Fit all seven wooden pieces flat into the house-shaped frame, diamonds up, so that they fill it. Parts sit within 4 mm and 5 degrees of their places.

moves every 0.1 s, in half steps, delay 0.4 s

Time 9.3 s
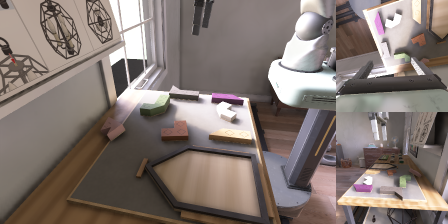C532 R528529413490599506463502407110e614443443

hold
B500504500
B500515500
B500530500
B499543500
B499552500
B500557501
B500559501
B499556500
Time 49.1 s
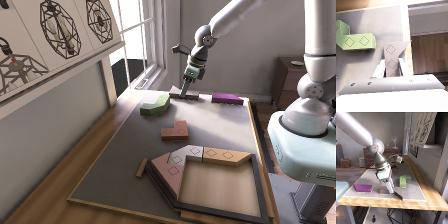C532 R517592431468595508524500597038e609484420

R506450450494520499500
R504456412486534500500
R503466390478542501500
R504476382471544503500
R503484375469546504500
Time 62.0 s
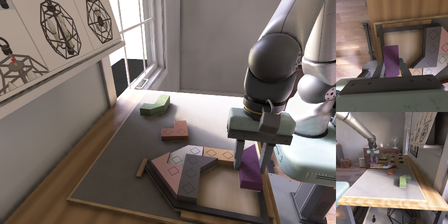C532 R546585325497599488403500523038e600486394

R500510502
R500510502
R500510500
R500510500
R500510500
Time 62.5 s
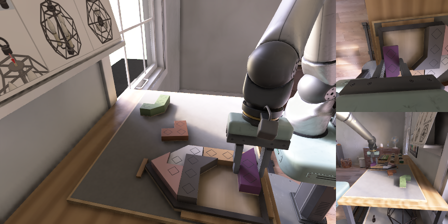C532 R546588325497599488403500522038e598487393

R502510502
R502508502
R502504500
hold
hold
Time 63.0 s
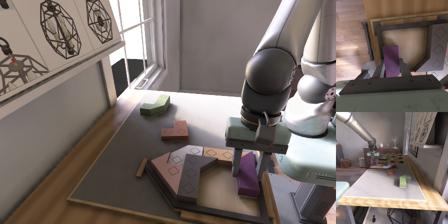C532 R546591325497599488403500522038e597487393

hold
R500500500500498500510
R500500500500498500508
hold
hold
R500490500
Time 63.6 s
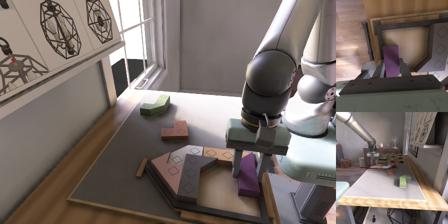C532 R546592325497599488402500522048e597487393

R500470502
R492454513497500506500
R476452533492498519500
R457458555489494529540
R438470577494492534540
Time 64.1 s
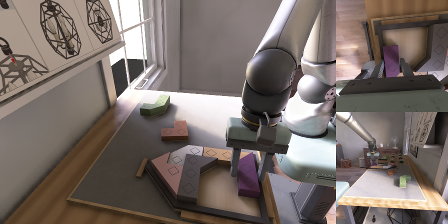C532 R546590325497599488402500522046e597487393

R425482590502490530540
R425490592508490519500
R423498592509488509500
R421504591508488501500
R423508588499486488500
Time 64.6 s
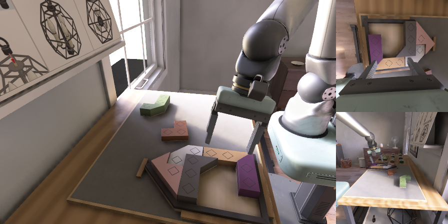C532 R533579342474595482404477516098e613482400

R428516580485484470500
R440520563476484463500
R461522538475488469500
R482518516484492482500
R493510505493496493500
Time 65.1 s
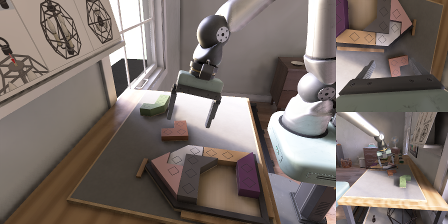C532 R512580366484596478401484504098e599486408

hold
hold
hold
R501522492
R504544484502502498500
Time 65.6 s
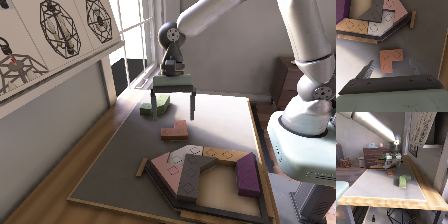C532 R506584372501594465400500498098e586492415

R504546484
R501532488
R499518494
hold
hold
R500498500500500500473
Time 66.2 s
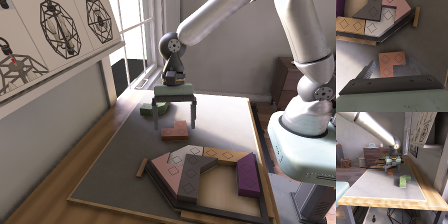C532 R507591369501594466400501499098e583494414

hold
hold
hold
hold
hold
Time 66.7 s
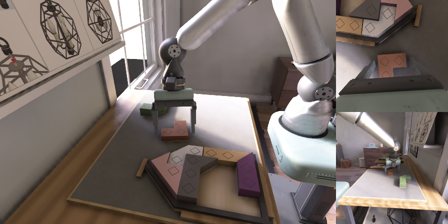C532 R507593368501594466400501499078e581495414

R500480502
R502458502500502502500
R507450493507514509500
R513452479516528516500
R523460460520544520500
R529468445514558522500
R534474434502566516500
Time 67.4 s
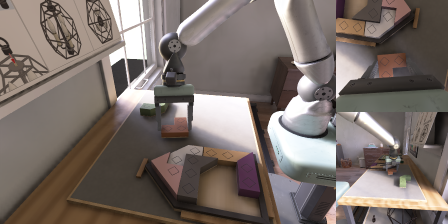C532 R507587368499594467400499501078e587491412

R537480428489570507500
R539486422478572495500
R541490422473572487500
R539494422472572483500
R539498422472572483500
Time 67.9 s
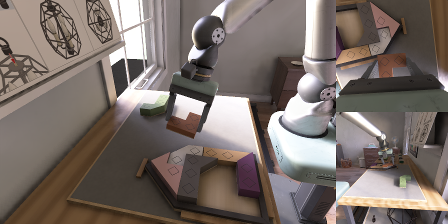C532 R513578357473595484411482542078e603484402

R540504420480572484500
R539506422488572484500
R535512428501568492500
R531518439512562501500
R524524454515548508500
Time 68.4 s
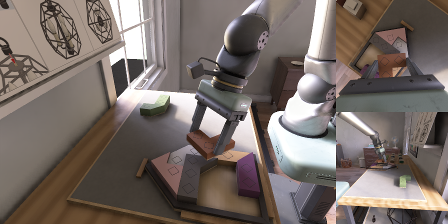C532 R524576335471594482458505591078e607484396

R513524473513530508500
R505516489505514505500
R500506496502504502500
R500500502500502500500
R500500500
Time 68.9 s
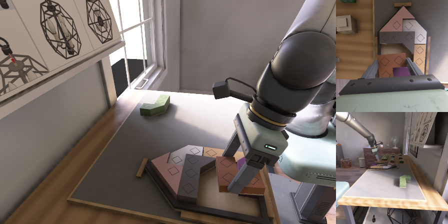C532 R533580317468595501516504599078e603488381

hold
R500504500
R500510500500500498500
R500512500
R500510500
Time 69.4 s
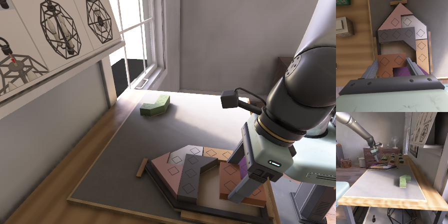C532 R534582316467594507522501597078e602489378

R500510500
R500512502
R502512502
R502510500
R500510500
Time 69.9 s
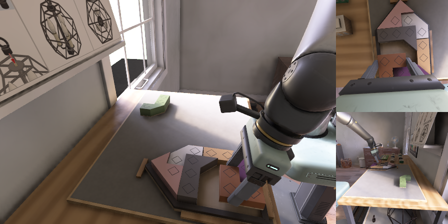C532 R534585316467594507522501597078e601490377

R500512500
R500512500
R500510500
R500510498
R502510496
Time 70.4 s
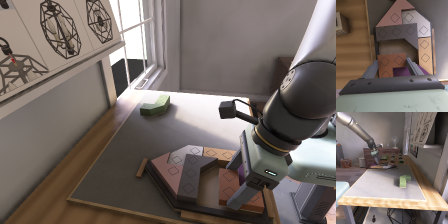C532 R534588316468594507522501597078e600490376

R502508496
hold
R500502500
hold
hold
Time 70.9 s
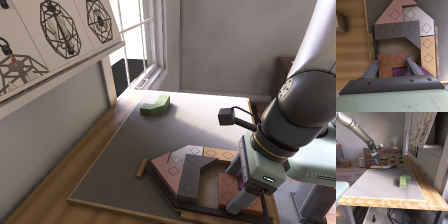C532 R534591315468594507522501597078e600491375

R500502500500500500510
R500502500500500500508
hold
hold
R500492500
R504470500498500500500
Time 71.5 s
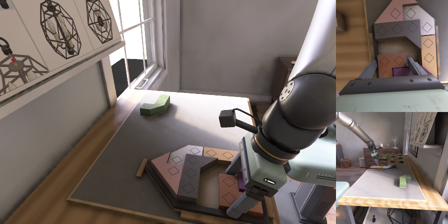C532 R534591315467594507522500597088e600491375

R498454516492500497500
R478454550479498493500
R458464584471496492471
R448472601472496497500
R443480604480498500500
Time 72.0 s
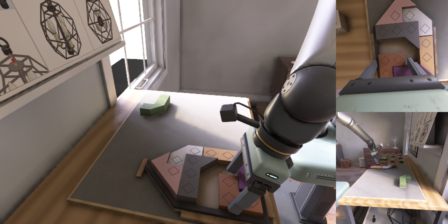C532 R534586316468595505522503597086e602489378

R439486608492500501500
R439490610500502504500
R439492608505502505500
R439492608508502503500
R439496608510504503500
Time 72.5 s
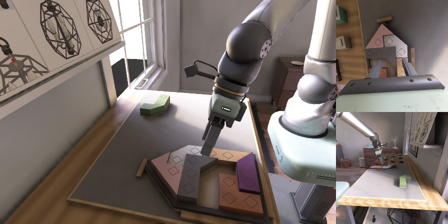C532 R522579340471594485520522595057e607484394

R439500610512504503500
R439502608514504500500
R437504605517504496500
R439508604517504494500
R445512592515504494500
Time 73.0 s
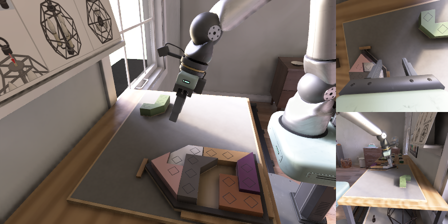C532 R505577370467594491522517596057e604484400

R458518568511502493500
R473518539507502495500
R488510517
hold
hold
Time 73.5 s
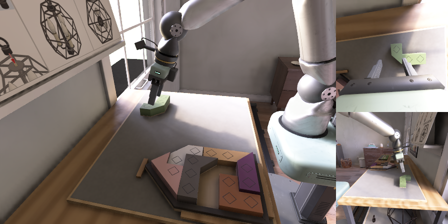C532 R489580399473596505525502597057e588490404

hold
R500500500
R498502500
R494518501
R488538503502500498500
R486544502
R488538501
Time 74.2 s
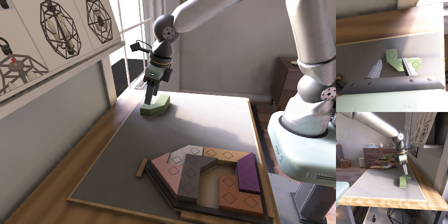C532 R487581401474596507526500597057e586491404

R494522501
hold
hold
R500500500500500502474
hold
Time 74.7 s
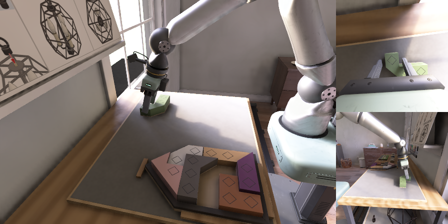C532 R484591401475596508526499597057e580495404

hold
hold
hold
R500500500500500500492
hold
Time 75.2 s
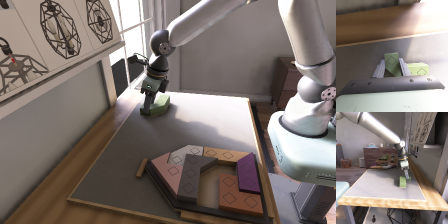C532 R484591401474596508526499597038e581495404

hold
R502480496500496498500
R507460491500488498500
R521458476502470500500
R531468459504450500500
R538474450508436501500
R541480446510432503500
R541484444511430507500
R541488444511430507500
